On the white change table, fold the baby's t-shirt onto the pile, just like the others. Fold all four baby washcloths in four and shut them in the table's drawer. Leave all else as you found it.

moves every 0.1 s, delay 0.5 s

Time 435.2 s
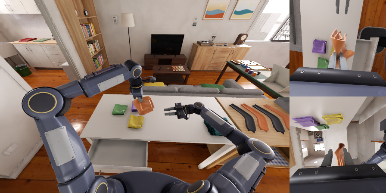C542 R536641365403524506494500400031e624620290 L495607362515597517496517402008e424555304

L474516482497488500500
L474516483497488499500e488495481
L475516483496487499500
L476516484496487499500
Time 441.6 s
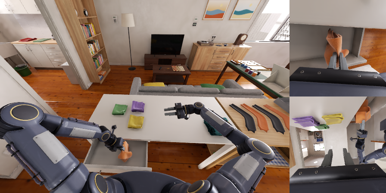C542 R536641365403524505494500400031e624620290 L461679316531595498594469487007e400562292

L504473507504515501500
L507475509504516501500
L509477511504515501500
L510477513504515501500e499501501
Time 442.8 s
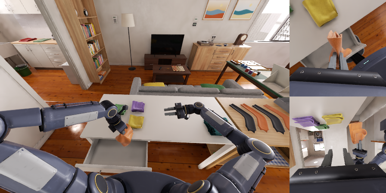C542 R536641365403524506494500400031e624620290 L468640330515599505569494428008e409548277

L514478517504514501500
L515477519504515502500
L516478520505515502500e505510525
L518478521505516501500
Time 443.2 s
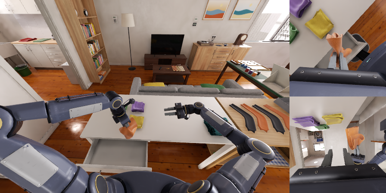C542 R536641365403524506494500400031e624620290 L475631337515599508550500414008e409550283

L518478522505515501500
L519478523505515502500
L520479523505515502500
L519479524504514502500
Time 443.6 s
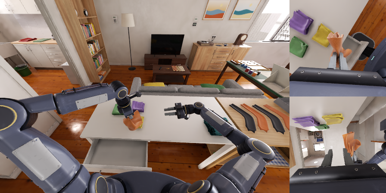C542 R536641365403524506494500400031e624620290 L481622345514598511532506406008e411553291

L516482520504512501500
L513487515503509501500
L506493507502505500500
hold
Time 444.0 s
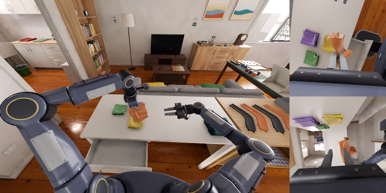C542 R536641365403524506494500400031e624620290 L489613355515598514510513401008e416557302

hold
hold
hold
hold
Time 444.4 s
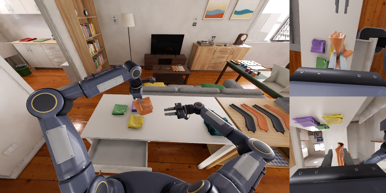C542 R536641365403524506494500400031e624620290 L495607362515598515496516401008e422559308

hold
hold
hold
hold
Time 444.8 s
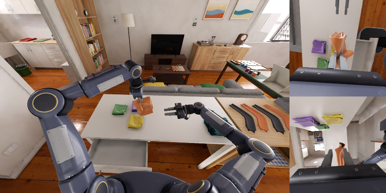C542 R536641365403524506494500400031e624620290 L495607362516598516496517401008e422559308

hold
hold
hold
hold
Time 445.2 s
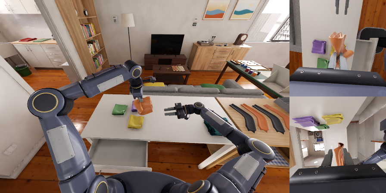C542 R536641365403524506494500400031e624620290 L495607362516598516496517401008e422559308

hold
hold
hold
hold
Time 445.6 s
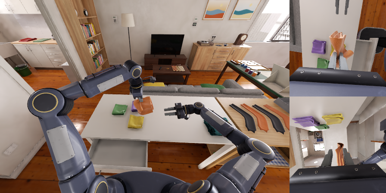C542 R536641365403524506494500400031e624620290 L495607362516598516496517401008e422559308

hold
hold
hold
hold
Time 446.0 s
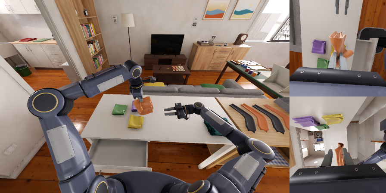C542 R536641365403524506494500400031e624620290 L495607362516598516496517401008e422559308

hold
hold
hold
hold
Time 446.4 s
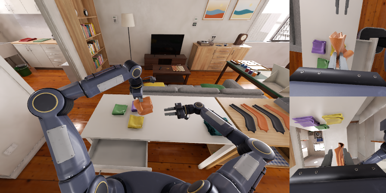C542 R536641365403524506494500400031e624620290 L495607362516598516496517401008e422559308

R495496501
R491493503501500501496
R486490504501500503500
R483489505500500503492
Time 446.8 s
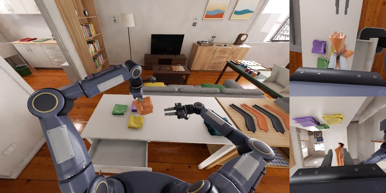C542 R536641365403524506494500400031e624620290 L495607362516598516496517401008e422559308

R481490505500500503500
R481492505500500503500e493506510
R480494504e492507511
R481497503500500501500
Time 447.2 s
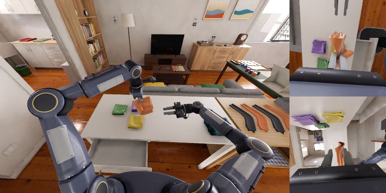C542 R533639366403522506494501400031e623620292 L495607362516598516496517401008e422559308

R479498502
R480500501500500501497 L499500499500500501500
R480501500
R480502500
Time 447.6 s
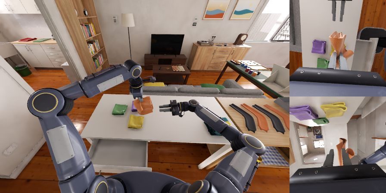C542 R525635369402518505494500400023e620621297 L495607362516598516496517401008e422559308

R483501500501500500497
R488501499
R493501499
R498500499
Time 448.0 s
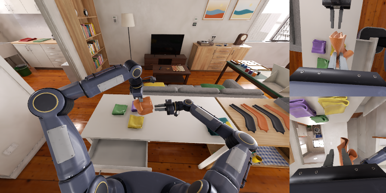C542 R516635370402517505495500400023e616622301 L495607362515598516496516401008e423559308

hold
hold
hold
hold
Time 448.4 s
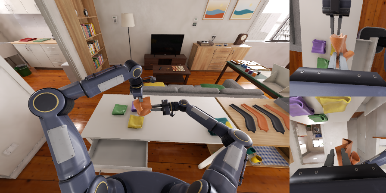C542 R511636370402517505495501400020e614623304 L495607362515598516496516401008e423559308

hold
hold
hold
hold
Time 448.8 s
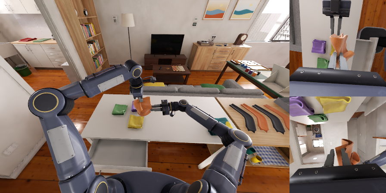C542 R511636370402517505495501400020e614623304 L495607362515598516496516401008e423559308

R499499499500500499480
hold
hold
hold
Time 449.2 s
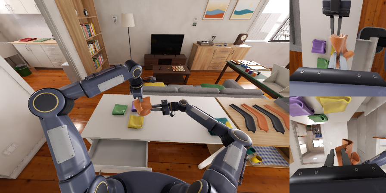C542 R511636370402517505495501400020e614623304 L495607362515598516496516401008e423559308

hold
hold
hold
hold
hold
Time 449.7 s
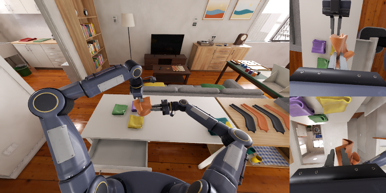C542 R511636370402518505495501400003e614622304 L495607362515598516496516401008e423559308

hold
hold
hold
R501499499 L501499499
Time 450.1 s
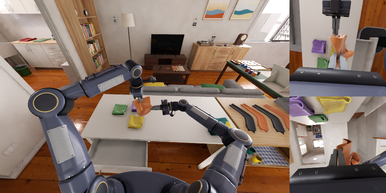C542 R511636370402518505495501400002e614622304 L495607362515598516496516401008e423559308

R508498498 L507498498501501499500
R516496498 L515496498
R523494497500500499500e509499489 L524495497
R530493497 L530494498500501499500e521505514
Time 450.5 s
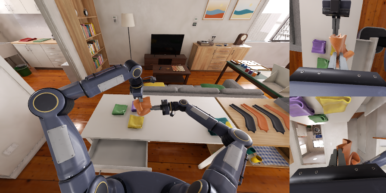C542 R511636370402518505495501400002e614622304 L495607362515598516496516401008e423559308

R532493497499500499500 L532493498501501498500e522506513
R531493498499500499500 L532493497
R526493498500500499500 L526494497
R519495498500500499500 L519496498500500499500
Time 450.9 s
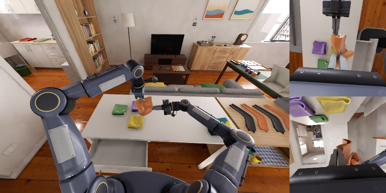C542 R517635370402518506494501400002e617622300 L502606362516597516496517402008e427559310

R509497498 L509498499
hold
L499499498501501499500
L499499498
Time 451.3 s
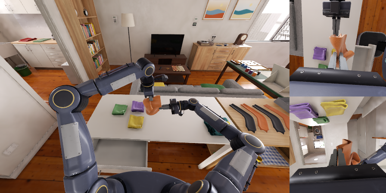C542 R530632369402520506494500400002e621619295 L515604361517597517495518402008e437561314

hold
L499499499500500500500
hold
L499499499500500500532
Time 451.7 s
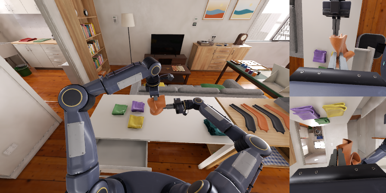C542 R533632369402520506494500400002e622618293 L518603361518597516496517402008e438561315

hold
hold
hold
hold
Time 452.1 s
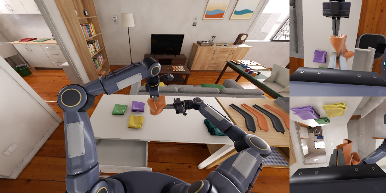C542 R533632369402520506494500400002e622618294 L518603361518597517495518402008e438561315

hold
hold
L498498499
L497496499
L494492499
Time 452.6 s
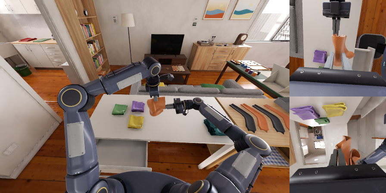C542 R533632369402520506494499400002e622618294 L518603361518597517496518402036e439561315

L493489499
L495492499
hold
hold
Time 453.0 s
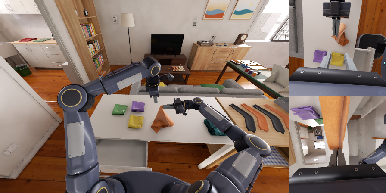C542 R533632369402520506494500400002e622618294 L517603361518597517495518402040e438561315

hold
hold
R507494499500500496500 L497500499500500498500
R515488499501500492500 L495499499500500497500
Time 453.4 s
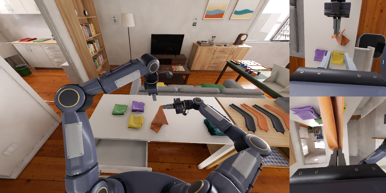C542 R533632369402520506494500400002e622618294 L516600361519597517495518402040e438560314

R522483499501501488500 L492499499500500495500
R527480499501501485500 L492499500500500493500
R527478499501501484500e497462493 L491499501499500493500
R525479499501501484500e495467494 L490499501499501493500
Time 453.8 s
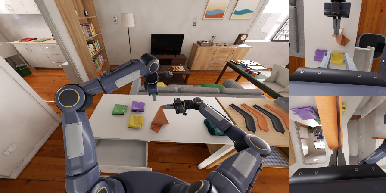C542 R534631369403523506494499400002e622616293 L515600361520597517496518402040e437560314

R522481499501501483500 L491500502499501493500
R519482499501500484500 L491500502499501492497
R517482500501501484500 L490503503498501489500e477512501
R514483500501501484500 L489508504497501487495
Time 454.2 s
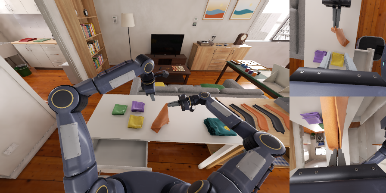C542 R544624369408539508493502400002e622600289 L513600362527595516497518402040e430560312

R513483500500501483500 L488514506497502487500
R513483500500501483500 L489517507497502487500
R512484500501501484500 L489521507497501487500
R511486499501501484500 L491523507497501487495
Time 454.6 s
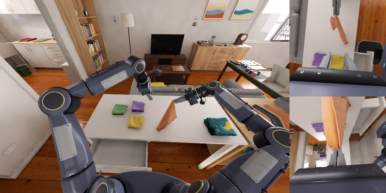C542 R555615369423563510492505400002e618586287 L509600363540591513498516401040e422563312

R511486499501501484500 L494524506497502486500
R510487500501501484500e486487504 L497524506497502487500
R510488500501501484500 L502525505496502487500
R510489501501501484500 L508526504496502488497
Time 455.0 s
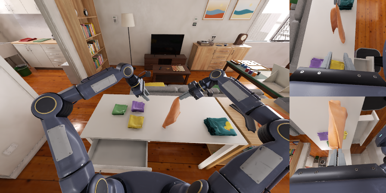C542 R561609370438578511492507401002e611574287 L505607366555583509498512401035e411572312

R509489500501501485500 L514529502496502489500e497541515
R508490500501501485500 L519530502496502489500
R507493500501501487500 L519527501497501490500
R505495500501501491500 L515520501498501493500
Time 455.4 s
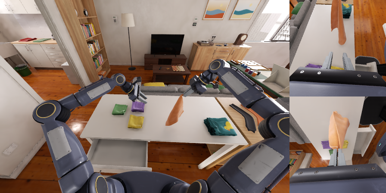C542 R566603370459590512492510401002e605567288 L503618369571570503497507400030e403586316

R503497498501500495500 L507510500
R501498498501500498500 L502503499499500499500
R499499499
hold
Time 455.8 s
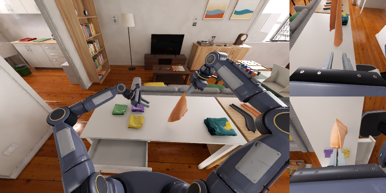C542 R570599370483598514494513401002e599562289 L511632371583555496495501400027e403603322

hold
hold
hold
R500499498 L501498499
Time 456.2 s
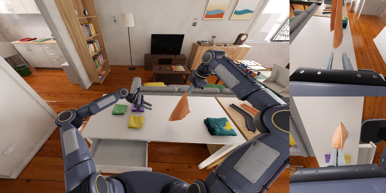C542 R571598370488598515494514401002e598561289 L513635371585553495494499400027e403607323

hold
hold
R500500499
hold
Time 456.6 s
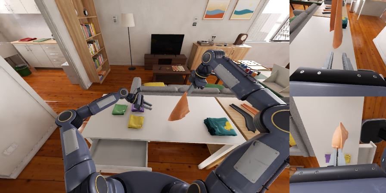C542 R571598371487598515494514401002e598561289 L513635371585553495494499400027e403606323

hold
hold
hold
hold
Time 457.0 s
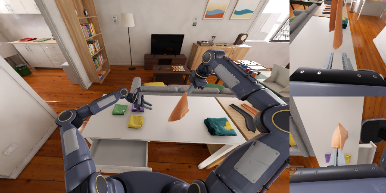C542 R571598370487598515494514401002e598561288 L513634371585553495494499400027e404606323

hold
hold
hold
hold
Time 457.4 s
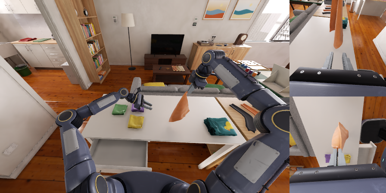C542 R571598370487598515494514401002e598561288 L513634371585553495494499400027e404606323

hold
hold
hold
hold
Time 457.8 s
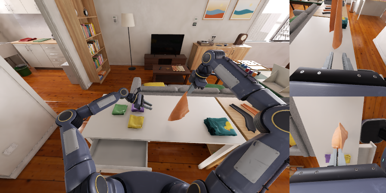C542 R571598370487598515494514401002e598561288 L513634371585553495494499400027e404606323

hold
hold
hold
hold
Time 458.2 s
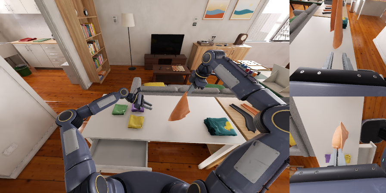C542 R571598370487598515494514401002e598561288 L513634371585553495494499400027e404606323

hold
hold
hold
hold
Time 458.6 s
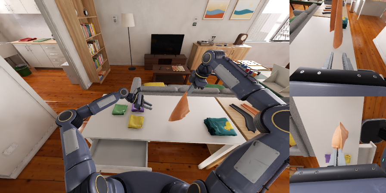C542 R571598370487598515494514401002e598561288 L513634371585553495494499400027e404606323

hold
hold
hold
hold
